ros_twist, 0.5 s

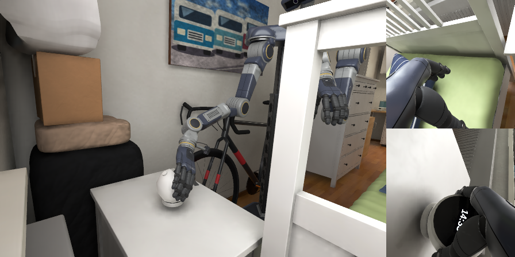R 550 -539 717, 28 -51 -81, 84 54 -5, 96, tips 15 -7 124, 21 110 120, 4 109 124, -12 110 120, -28 105 101. L 425 -52 962, 0 0 -100, -100 0 0, 96, tips 15 12 123, 21 -106 124, 4 -106 125, -13 -107 122, -28 -104 102. Camera 1162 -414 1043, -98 -11 -19, -12 99 4

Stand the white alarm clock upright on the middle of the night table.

right_twist: {linear: {x: 0.001, y: -0.014, z: -0.031}, angular: {x: -0.01, y: 0.00, z: 0.05}}
right_gripper: {position: 0.086}
right_thumb: {thumb_x: 0.000, thumb_y: 0.000, thumb_z: 0.000}
right_index: {index_x: 0.000, index_y: 0.000, index_z: 0.000}
right_middle: {middle_x: 0.000, middle_y: 0.000, middle_z: 0.000}
right_ring: {ring_x: 0.000, ring_y: 0.000, ring_z: 0.000}
right_little: {little_x: 0.000, little_y: 0.000, little_z: 0.000}
left_twist: {linear: {x: -0.001, y: 0.000, z: 0.000}, angular: {x: 0.00, y: 0.00, z: 0.00}}
left_gripper: {position: 0.096}
left_thumb: {thumb_x: 0.000, thumb_y: 0.000, thumb_z: 0.000}
left_index: {index_x: 0.000, index_y: 0.000, index_z: 0.000}
left_middle: {middle_x: 0.000, middle_y: 0.000, middle_z: 0.000}
left_ring: {ring_x: 0.000, ring_y: 0.000, ring_z: 0.000}
left_little: {little_x: 0.000, little_y: 0.000, little_z: 0.000}
